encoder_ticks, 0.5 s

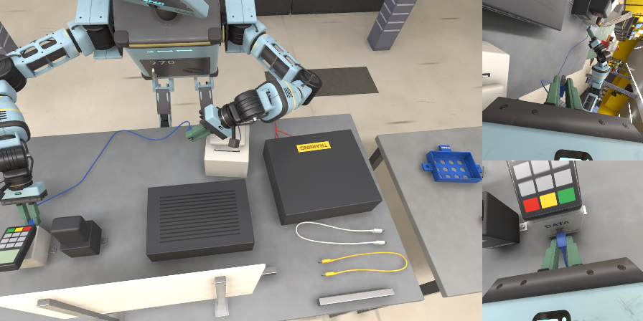R joints 114 64 -92 83 -107 43 25, 675 -462 46, 64 3 -77, 3 -100 -1, 16. L joints 107 40 -58 102 111 -67 -121, 519 53 228, 1 -81 -58, 0 -58 81, 12. Torso joints 346. Base. Camera 1089 99 1012, -51 10 -85, 12 99 5
3341,2776,1006,2988,827,2542,2329,16,3266,2499,1386,3209,3310,1290,666,12,346,0,0,2048

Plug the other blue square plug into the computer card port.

3336,2728,1014,2912,855,2538,2289,0,3266,2495,1384,3199,3311,1288,661,0,346,0,0,2048
